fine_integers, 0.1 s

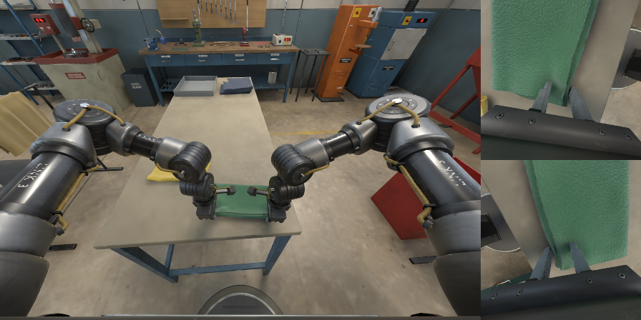R 414 -107 839, 13 8 -99, 99 -4 13, 35. L 422 99 839, 12 -9 -99, -99 4 -13, 36. Base. Head 0 45. Camera 130 0 1404, 71 0 -71, 0 -100 0
41406,-10713,83864,22312,21496,2392,3532,42247,9899,83869,-21425,22490,-2349,3601,0,0,0,-7,7850

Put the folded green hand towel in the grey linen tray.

41822,-10813,83650,22330,21503,2364,2537,42663,9899,83655,-21441,22500,-2318,2602,4,0,-1,0,7849
